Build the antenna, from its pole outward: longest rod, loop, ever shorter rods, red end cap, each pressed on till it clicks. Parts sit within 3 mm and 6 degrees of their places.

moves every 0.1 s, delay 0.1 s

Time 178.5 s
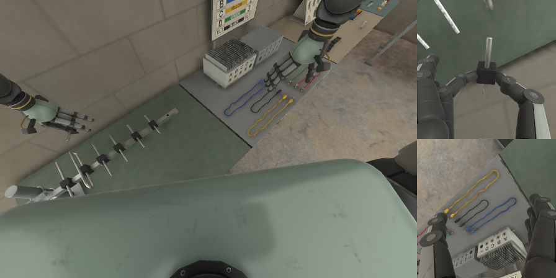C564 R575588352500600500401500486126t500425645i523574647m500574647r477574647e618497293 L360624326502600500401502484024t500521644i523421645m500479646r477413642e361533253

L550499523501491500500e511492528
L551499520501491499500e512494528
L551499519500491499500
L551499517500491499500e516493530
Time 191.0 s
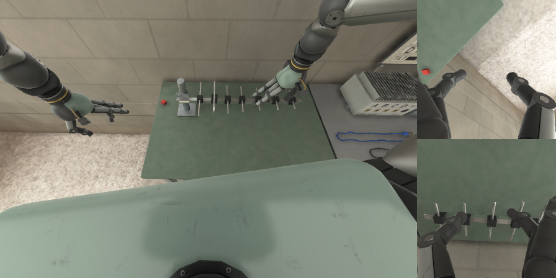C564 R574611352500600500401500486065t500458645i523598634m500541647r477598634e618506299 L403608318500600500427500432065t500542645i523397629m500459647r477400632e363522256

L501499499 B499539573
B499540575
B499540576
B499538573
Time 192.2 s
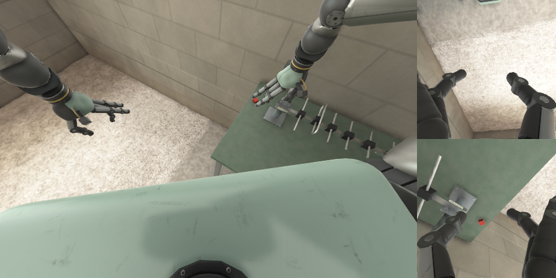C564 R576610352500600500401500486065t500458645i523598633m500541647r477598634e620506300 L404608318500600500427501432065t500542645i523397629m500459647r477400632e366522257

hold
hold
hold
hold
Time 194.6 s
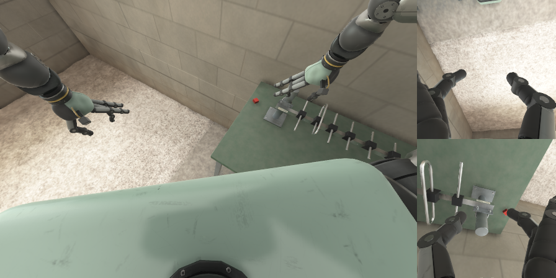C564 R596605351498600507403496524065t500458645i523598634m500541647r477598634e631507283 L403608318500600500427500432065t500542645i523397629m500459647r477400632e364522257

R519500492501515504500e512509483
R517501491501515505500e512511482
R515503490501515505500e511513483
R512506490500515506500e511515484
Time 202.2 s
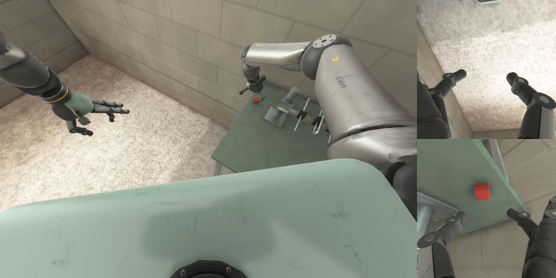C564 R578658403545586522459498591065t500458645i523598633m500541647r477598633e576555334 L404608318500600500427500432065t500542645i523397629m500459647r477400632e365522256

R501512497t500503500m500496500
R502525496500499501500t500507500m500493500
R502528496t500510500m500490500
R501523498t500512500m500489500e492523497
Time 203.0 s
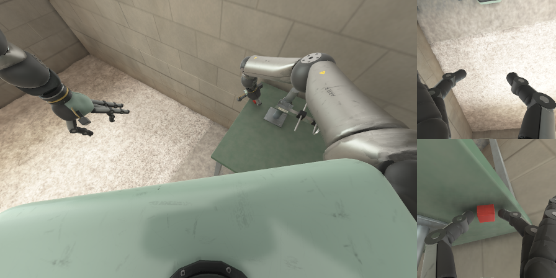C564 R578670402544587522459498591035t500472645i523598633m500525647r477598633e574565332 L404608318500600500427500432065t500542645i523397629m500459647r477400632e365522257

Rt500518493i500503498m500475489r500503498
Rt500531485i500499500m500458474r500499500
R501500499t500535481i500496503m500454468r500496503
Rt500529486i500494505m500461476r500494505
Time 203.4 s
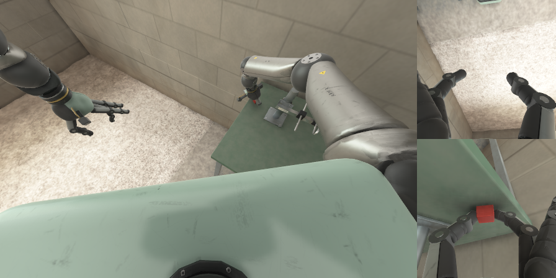C564 R578670402544587523458498591021t500479644i523598633m500517645r477598633e574565332 L404608318500600500427500432065t500542645i523397629m500459647r477400632e365522257

Rt500522490i500493505m500468483r500493505
Rt500517493i500493505m500474488r500493505
Ri500494504r500494504
Ri500494504m500473488r500494504
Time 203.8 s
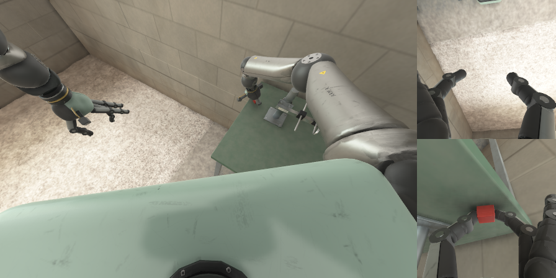C564 R578670402544587523458497591021t500479644i523591639m500518645r477591639e574565332 L404608318500600500427500432065t500542645i523397629m500459647r477400632e365522257

hold
hold
hold
hold
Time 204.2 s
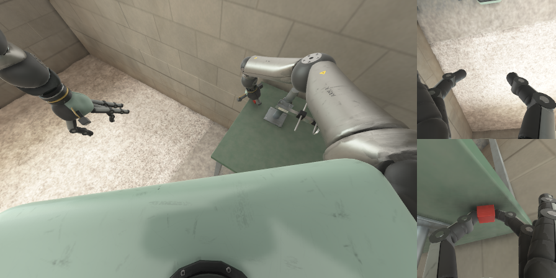C564 R578670402544587523458497591021t500480644i523585643m500518646r477585643e574565332 L404608318500600500427500432065t500542645i523397629m500459647r477400632e365522257

Ri500501499r500501499
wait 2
R501500499t500510497i500499500m500484494r500499500
Rt500501500i500499501m500498500r500499501
R501501499t500499500m500501500
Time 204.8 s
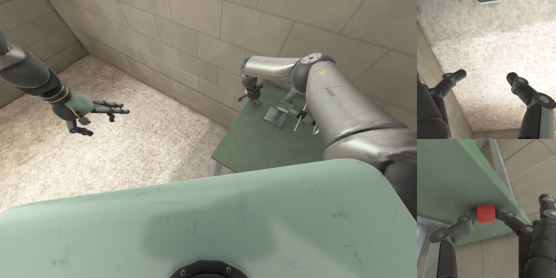C564 R578670402544587523458497591022t500479644i523585642m500518646r477585642e574565332 L404608318500600500427500432065t500542645i523397629m500459647r477400632e365522257

hold
R501501498t500499500
Rt500498500m500500499
Rt500494500m500503499
R501502498t500490501i500508495m500507500r500508495
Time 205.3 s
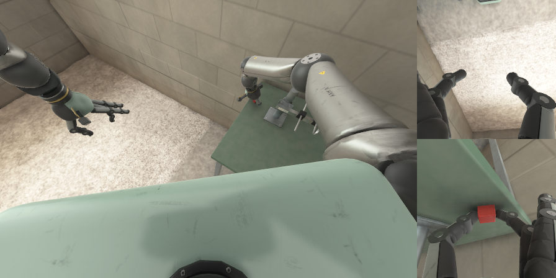C564 R578670403544587523458497591025t500478644i523584643m500521646r477584643e574565332 L404608318500600500427500432065t500542645i523397629m500459647r477400632e365522257

Rt500488501i500512492m500508500r500512492
Rt500488502i500510493m500505501r500510493
Rt500488502
R502502498500500500500t500490502i500504496r500504496
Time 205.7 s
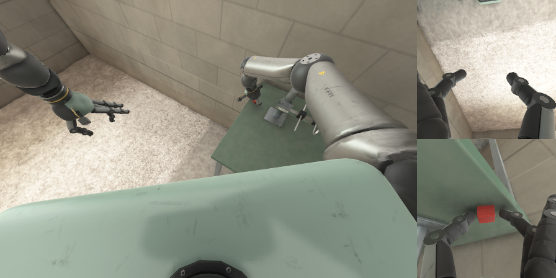C564 R578670403544587523458497591039t500472644i523595636m500528646r477595636e574565332 L404608318500600500427500432065t500542645i523397629m500459647r477400632e365522257

R502502498t500491502
Rt500497501i500508493m500498500r500508493
Rt500504501i500508493m500495500r500508493
Rt500508501m500492500
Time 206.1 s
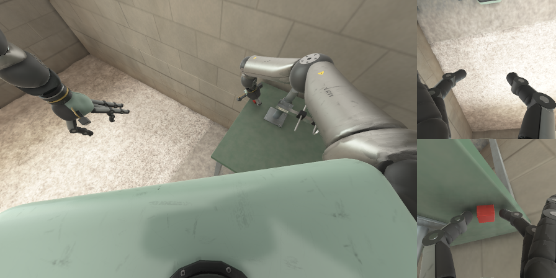C564 R578670403545587523458498591042t500468645i523597634m500528647r477597634e574565332 L404608318500600500427500432065t500542645i523397629m500459647r477400632e365522257

Rt500511500m500490500
Rt500512500m500495500
Rt500506500m500495500
Rt500506500m500496500
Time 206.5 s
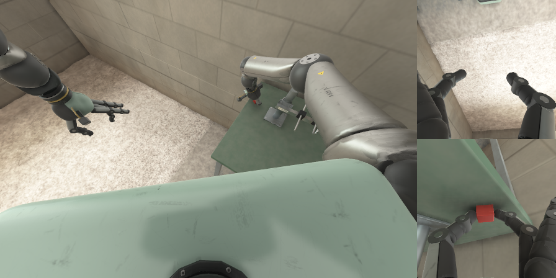C564 R578670403545587522458498591026t500476645i523599633m500519647r477599633e574565333 L404608318500600500427500432065t500542645i523397629m500459647r477400632e365522257

Rt500508497i500503497m500487495r500503497
Rt500524490i500501499m500467482r500501499
Rt500536480i500497502m500453466r500498502
Rt500536480i500495504r500495504
Rt500536480i500495504m500453466r500494504
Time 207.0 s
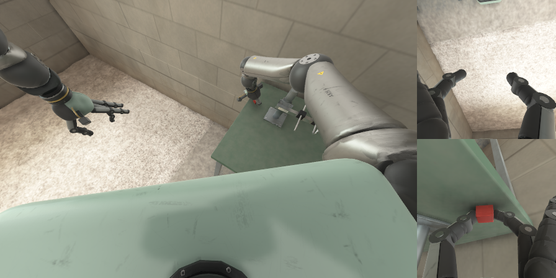C564 R578670403545587522458498591020t500478644i523596634m500516645r477597634e573565333 L404608318500600500427500432065t500542645i523397629m500459647r477400632e365522257

Rt500536479i500497502m500451463r500494504
Rt500537479i500498502m500450462r500495503
Ri500498501m500450461r500493504
R500500499
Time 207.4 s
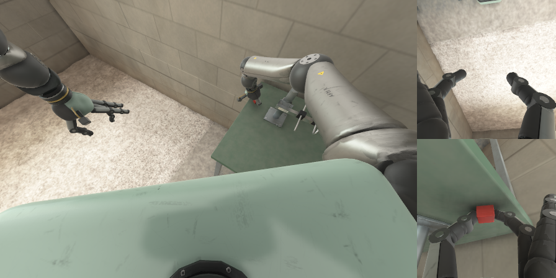C564 R578670403545587522458498591020t500479644i523591639m500516645r477590639e574565333 L404608318500600500427500432065t500542645i523397629m500459647r477400632e365522257

R500491499t500537478m500449460r500493504
R501480499500500503500i500502499r500494503
R502468499499501508500t500533483i500502498m500454468r500494503
R502461498498501513500t500528487i500501499m500460476r500494503e531469497
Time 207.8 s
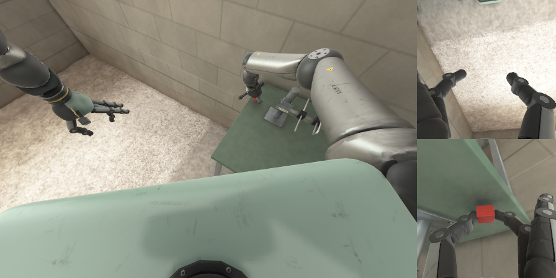C564 R578665402542588522458497591020t500479644i523586642m500516645r477582644e577562332 L404608318500600500427500432065t500542645i523397629m500459647r477400632e365522256

R502457498498501516500t500522491m500467483r500494503
R502456497498502517500t500523490i500503498m500465481r500496501
R502455498497502517500t500527487m500460475r500499500
R502455498496502517500t500531485i500506496m500456471
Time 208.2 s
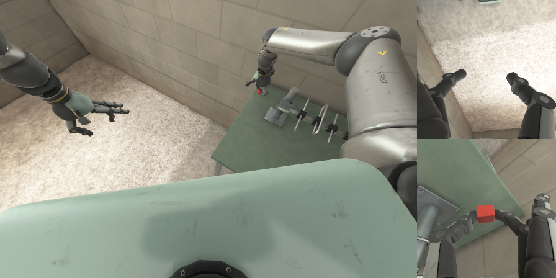C564 R578647402521596519462490592020t500479644i523582644m500517646r477575646e593549329 L404608318500600500427500432065t500542645i523397629m500459647r477400632e365522257

R501455498496502517500t500534482m500453466
R501456498496502517500t500536479m500450461r500501499
R502456498496502517500e511484493
R501456498496502517500t500535480m500450462e506476494
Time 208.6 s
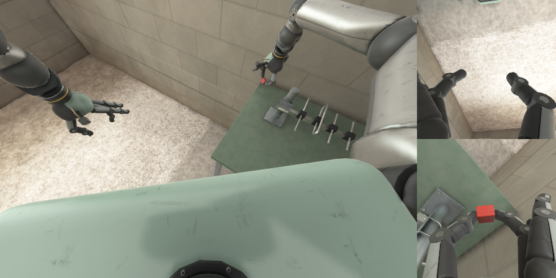C564 R577628401496599513468487594020t500480644i523583644m500517646r477576645e603541324 L404608318500600500427500432065t500542645i523397629m500459647r477400632e365522257

R501460497497502515500r500501500e502476496
R500464496497502513500t500530484m500455469r500499501e499482498
R499474494497501510500t500525489i500503498m500461477r500495502e499487498
R499483494498501507500t500520493i500502499m500468484r500494502e500490498
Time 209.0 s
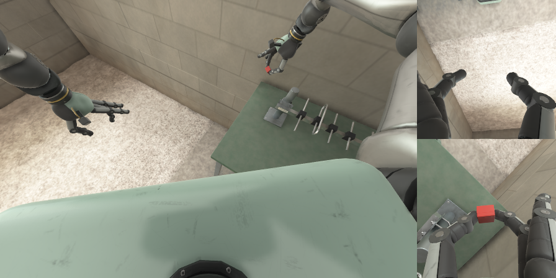C564 R577612401476597508474485595020t500480644i523583644m500517646r477577646e606532321 L404608318500600500427500432065t500542645i523397629m500459647r477400632e364522257

R499492496499500504500t500516494i500503498m500473487r500498501
Rt500517494i500505497r500502500
R500500498
Ri500505497m500474488r500503499
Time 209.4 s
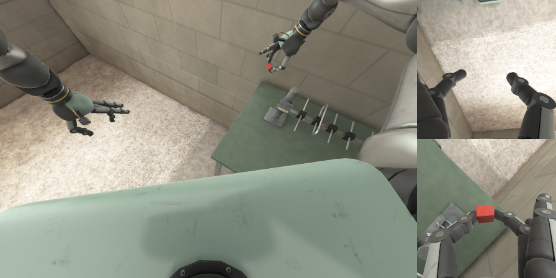C564 R577609400471595507474485596021t500478644i523584643m500517646r477575647e607529320 L403608318500600500427500432065t500542645i523397629m500459647r477400632e364522257

hold
B499495494
B498487483
B496477471
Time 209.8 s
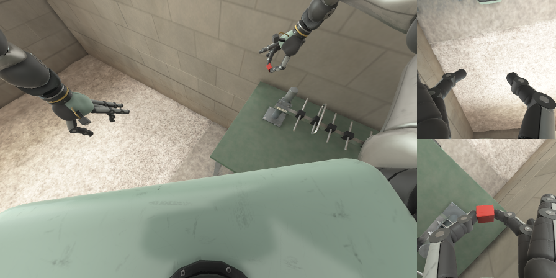C564 R577609399471596507474485596021t500478644i523588641m500517646r477577646e608529321 L404609318501600500427501432065t500542645i523397629m500459647r477400632e365522256

B494468459
B492460449
B491453440
B489448433
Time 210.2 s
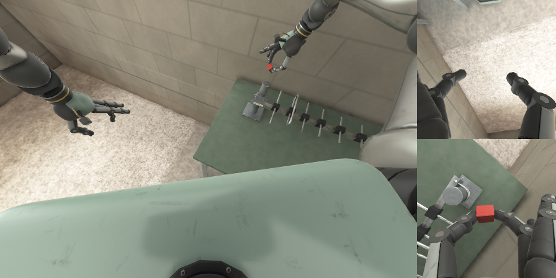C564 R578609399471595507474485596021t500478644i523588641m500517646r477577646e604529322 L404608318500600500427500432065t500542645i523397629m500459647r477400632e362522253

B488444427
B487443425
B487442423
B487443424
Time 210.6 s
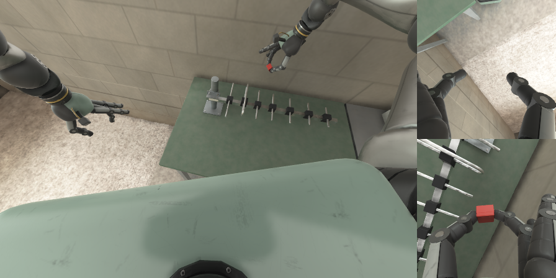C564 R577609399471595507474485596021t500478644i523588641m500517646r477577646e602529322 L404608317500600500427500432065t500542645i523397629m500459647r477400632e360522252

B488444427
B489448432
B490453438
B491459446
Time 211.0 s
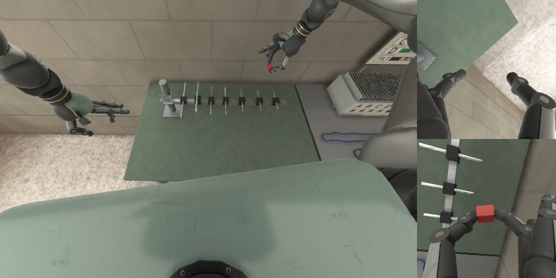C564 R576609399470595507474485596021t500478644i523588641m500517646r477577646e602529322 L403608317500600500427500432065t500542645i523397629m500459647r477400632e360522252

B494467457
B496474467
B497483478
B499493490
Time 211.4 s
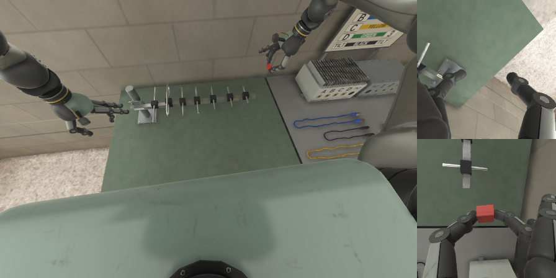C564 R576609399470595507474485595021t500478644i523588641m500517646r477577646e604529321 L403608318500600500427500432065t500542645i523397629m500459647r477400632e362522255

hold
Rt500516494m500475489r500501499
hold
hold
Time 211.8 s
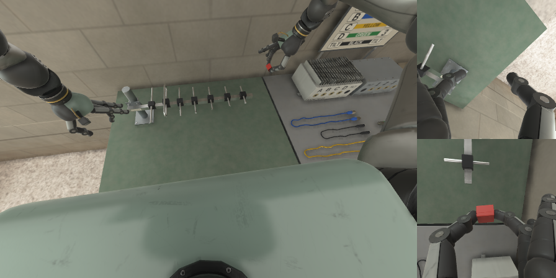C564 R576609399471595507474485595021t500478644i523588641m500517646r477577645e608529320 L403608318500600500427500432065t500542645i523397629m500459647r477400632e365522257

hold
hold
hold
hold
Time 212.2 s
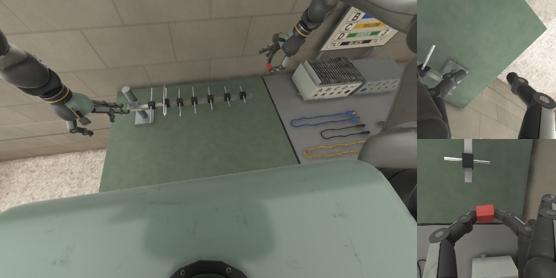C564 R577609399471595507474485596021t500478644i523588641m500517646r477578645e607529320 L403608318500600500427500432065t500542645i523397629m500459647r477400632e364522257

hold
R499508496499501506500
R499519493497501513500
R499531490494502519500t500518493m500473487
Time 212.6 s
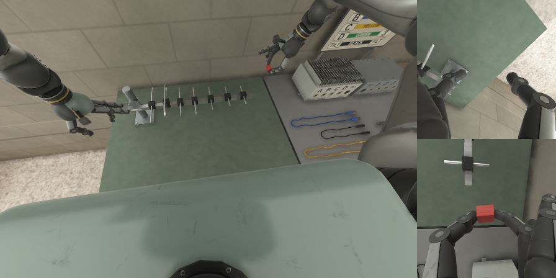C564 R577611399465594506476485596021t500478644i523588641m500517646r477578645e609531320 L404608318500600500427500432065t500542645i523397629m500459647r477400632e365522257

R497538490493503523500t500516494m500475488
R496543489492503526500t500520492m500470485
R495544488491502528500t500518493m500473487
R495542488492502526500t500522491m500468483e473549513
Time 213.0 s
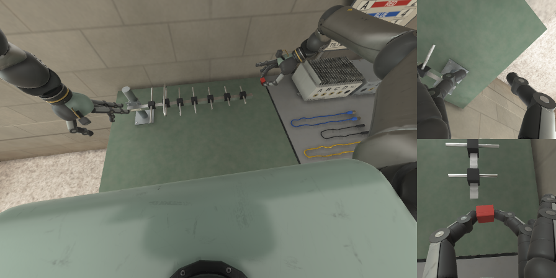C564 R574628395435576498484490598021t500478644i523588641m500517646r477578645e609545321 L403608318500600500427500432065t500542645i523397629m500459647r477400632e364522257

R495536490493502523500t500525489m500464479e473551507
R496527490494501518500t500522491m500468483r500499501e475547503
R497518491496500513500t500525489m500464479e478540500
R499509494498501507500t500524490m500465480e487524499
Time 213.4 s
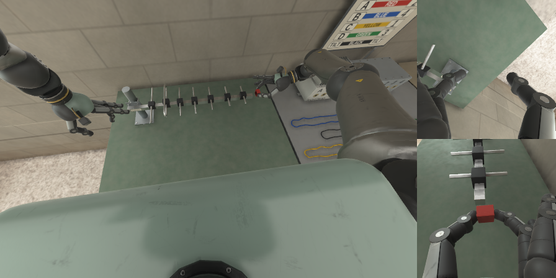C564 R572642391415552492488496599021t500479644i523588641m500517646r477577645e598566324 L404608317500600500427500432065t500542645i523397629m500459647r477400632e364522256

R499502496t500520492m500469484
Rt500515495m500476489r500499500
hold
Rr500501500
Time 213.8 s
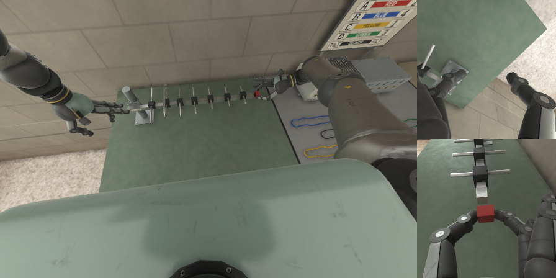C564 R572644390413549492489497599021t500478645i523588641m500517646r477576646e595572324 L403608318500600500427500432065t500542645i523397629m500459647r477400632e364522257

hold
hold
R499497497
hold
R500498498m500477489r500501499
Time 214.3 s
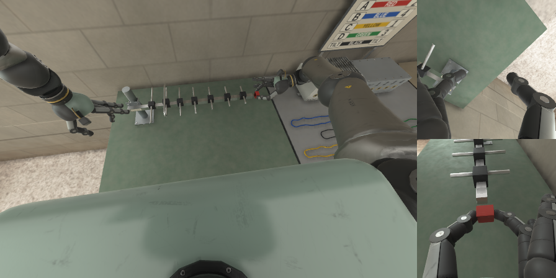C564 R571644390413549492489497599021t500478645i523588641m500517646r477578646e596571324 L403608318500600500427500432065t500542645i523397629m500459647r477400632e364522257

hold
hold
R498499496
R497500495500499500500
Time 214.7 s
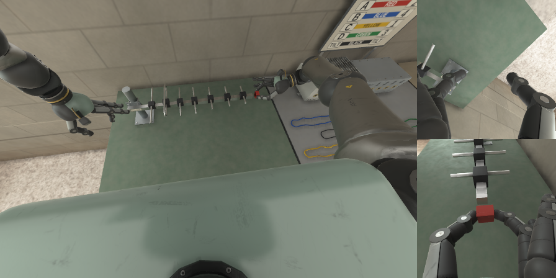C564 R572644390413549492489497599021t500478645i523588641m500517646r477578645e596571324 L404608318500600500427500432065t500542645i523397629m500459647r477400632e364522257

R495499495
R491499495
R491499496
R492499496
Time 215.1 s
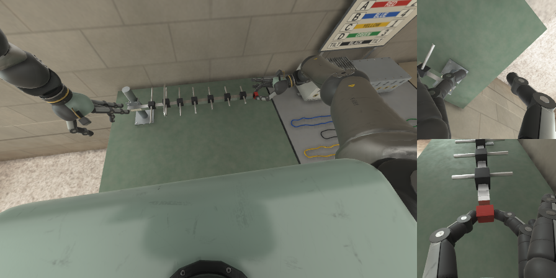C564 R569644389413549491488497599021t500478645i523588641m500517646r477579645e597570324 L403608318500600500427500432065t500542645i523397629m500459647r477400632e364522257

R493498497
R493499497
R494499497
R494499497
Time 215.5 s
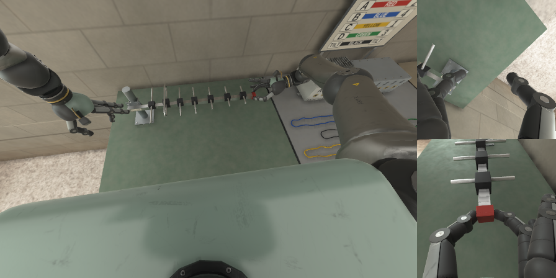C564 R566644388413549491488497599021t500478645i523588641m500517646r477579645e597569324 L403608318500600500427500432065t500542645i523397629m500459647r477400632e364522257

hold
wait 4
R500500498
hold
Rt500517493m500474488r500499500
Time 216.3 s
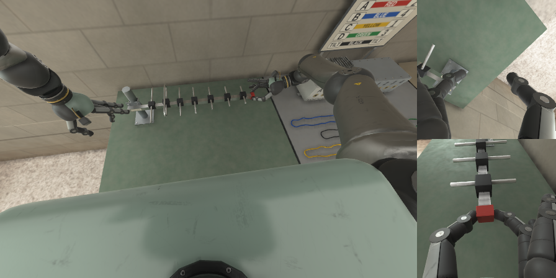C564 R565644388413549491488497599021t500478645i523588641m500517646r477579645e598569324 L404608318500600500427500432065t500542645i523397629m500459647r477400632e364522257

Rt500521491m500470484
Rt500524489m500465480
R499500498t500529486m500459474
R494500498t500531484m500455470
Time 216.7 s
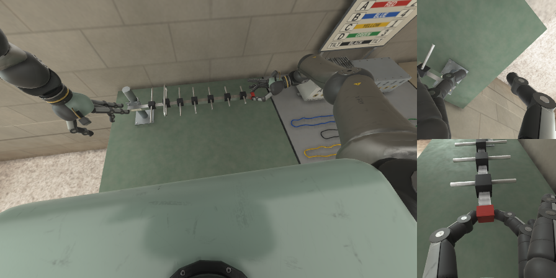C564 R565644388413549491488497599020t500479644i523588641m500517646r477577645e598569324 L404608318500600500427500432065t500542645i523397629m500459647r477400632e365522257

R489500497t500533482m500454467
R485500496
R481500496m500452466
R480500496t500534481m500451464
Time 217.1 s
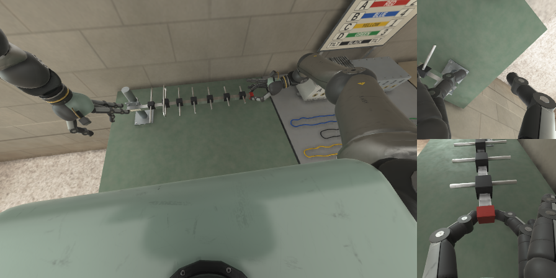C564 R562644388413549492489497599020t500480643i523588641m500517646r477577645e598568324 L403608318500600500427500432065t500542645i523397629m500459647r477400632e363522257

R479499496t500535480m500449462
R479499496t500536479m500448460
R480499496
R486499497
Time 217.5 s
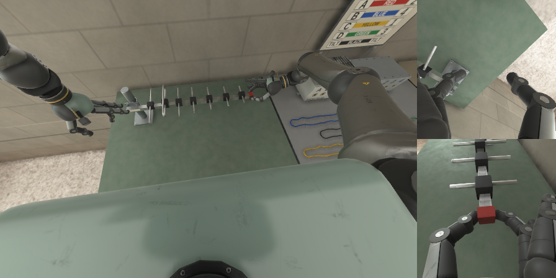C564 R561644387414550493490497599019t500481643i523588641m500517645r477577645e598568323 L403608318500600500427500432065t500542645i523397629m500459647r477400632e363522257

R492500498
R498500499
R502499500
R502500500
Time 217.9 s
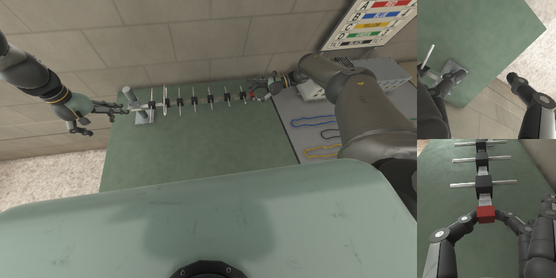C564 R564644388413549492489497599019t500480643i523588641m500517646r477577645e598568324 L403608318500600500427500432065t500542645i523397629m500459647r477400632e364522257

hold
hold
R500500499500500500500t500529485m500458473
R500500499t500511497m500483494
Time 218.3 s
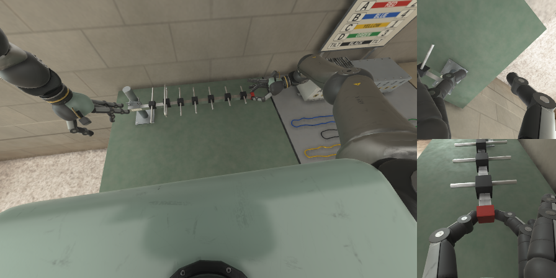C564 R564644388413549491488497599020t500480644i523588641m500517646r477577645e598569324 L404608318500600500427500432065t500542645i523397629m500459647r477400632e365522257

Rt500499500m500499500
Rm500501500
hold
R502500499t500500499
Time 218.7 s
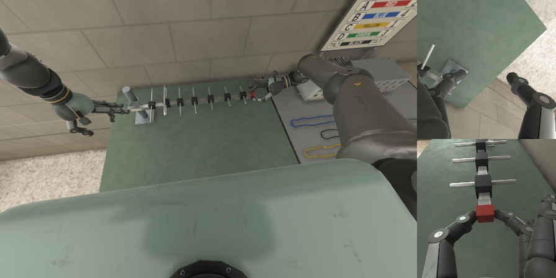C564 R564645388413549491488497599024t500477644i523588641m500519646r477577645e598569324 L404608318500600500427500432065t500542645i523397629m500459647r477400632e365522257

R510499500t500498500i500501499m500502500r500502499
R518497501t500493500i500505496m500509500r500509495
R524491501t500488500i500506496m500512500r500514493
R525482500t500487500i500513491m500514500r500518489
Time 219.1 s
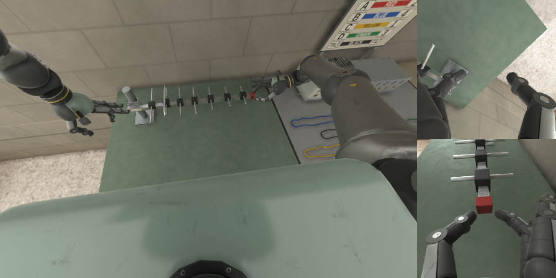C564 R570644389413549491488497599033t500473644i523588641m500523646r477582642e597570324 L404608318500600500427500432065t500542645i523397629m500459647r477400632e365522257

R522471500t500487500m500513500r500514491
R517464500t500489500i500506495m500511500r500510492
R517467500i500504497r500507495
R520475501t500497500i500504497
